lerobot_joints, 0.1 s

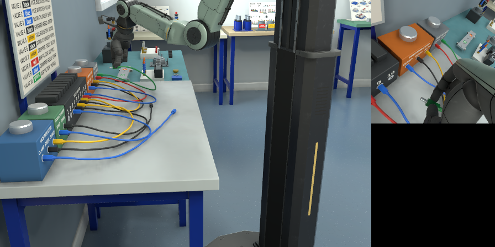R joints 54 20 90 -10 -85 41, 432 -484 1006, 16 20 -97, -3 -98 -21, 0, tips 22 40 129, 24 66 132, 8 53 77, -14 51 68. Torso joints 828. Base. Camera 667 1139 1357, -29 -89 -35, -95 32 -1
{"j1.pos": 53.7, "j2.pos": 19.7, "j3.pos": 89.9, "j4.pos": -9.7, "j5.pos": -85.3, "j6.pos": 40.6, "grip.pos": 0, "thumb_x.pos": 22.1, "thumb_y.pos": 40.4, "thumb_z.pos": 129.2, "index_x.pos": 24.5, "index_y.pos": 66.1, "index_z.pos": 132.2, "middle_x.pos": 8.2, "middle_y.pos": 53.4, "middle_z.pos": 76.9, "ring_x.pos": -13.8, "ring_y.pos": 51.4, "ring_z.pos": 68.2, "t1.pos": 827.9, "forward.pos": 0.0, "left.pos": 0.0, "turn_left.pos": 0.0}

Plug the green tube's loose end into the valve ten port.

{"j1.pos": 51.8, "j2.pos": 21.9, "j3.pos": 78.2, "j4.pos": -14.2, "j5.pos": -79.1, "j6.pos": 52.8, "grip.pos": 0, "thumb_x.pos": 25.1, "thumb_y.pos": 61.4, "thumb_z.pos": 118.2, "index_x.pos": 29.5, "index_y.pos": 45.1, "index_z.pos": 117.2, "middle_x.pos": 8.2, "middle_y.pos": 54.4, "middle_z.pos": 75.9, "ring_x.pos": -13.8, "ring_y.pos": 51.4, "ring_z.pos": 67.2, "t1.pos": 828.0, "forward.pos": 0.0, "left.pos": 0.0, "turn_left.pos": 0.0}
